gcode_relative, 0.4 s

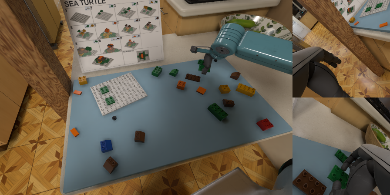R 536 -462 56, 0 2 -100, 71 -70 -1, 16, tips 17 24 108, 17 66 108, 6 44 63. L 428 383 138, 0 0 -100, -91 42 0, 96, tips 15 12 123, 21 -106 124, 4 -106 125. Base. Head -24 52. Camera 199 -30 471, 56 -25 -79, -41 -91 0

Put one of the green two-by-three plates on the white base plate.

T1 G91 G1 X3.2 Y67.5 Z1.0 A1.1 B0.1 C25.9 S1.4
T1 M100 (thumb) -1.0 -0.1 0.1
T1 M100 (middle) 0.0 1.0 -0.9
